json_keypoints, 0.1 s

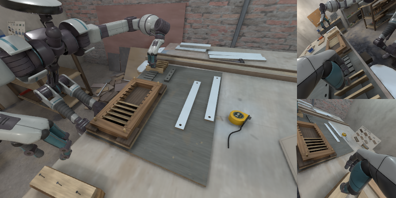R 655 -438 184, 0 0 -100, 86 51 0, 53, tips 21 21 153, 30 94 155, 6 95 155. L 613 336 71, 0 0 -100, -1 100 0, 12, tips 21 -42 153, 30 -74 155, 6 -74 154. Base. Camera 1013 -480 525, -38 66 -65, 89 44 -8
{"right": {"points": [654.9, -438.0, 303.8, 624.1, -456.8, 183.7, 686.6, -419.4, 183.9], "thumb": [21.2, 21.3, 153.0], "index": [30.1, 94.3, 155.0], "middle": [5.5, 94.7, 154.6]}, "left": {"points": [613.3, 335.9, 191.0, 612.8, 351.6, 71.0, 613.1, 319.5, 71.1], "thumb": [21.1, -41.6, 153.0], "index": [29.7, -73.8, 154.6], "middle": [5.8, -74.4, 154.2]}, "base": [0.0, 0.0, 0.000]}

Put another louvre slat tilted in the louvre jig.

{"right": {"points": [655.2, -437.5, 303.9, 624.4, -456.3, 183.8, 687.0, -418.9, 184.0], "thumb": [21.3, 21.2, 153.0], "index": [30.1, 94.1, 155.0]}, "left": {"points": [614.0, 337.0, 176.7, 613.5, 352.6, 56.7, 613.8, 320.4, 56.8], "thumb": [21.5, -42.3, 153.1], "index": [29.7, -73.7, 154.6], "middle": [5.9, -74.4, 154.1]}, "base": [-0.1, 0.0, 0.000]}
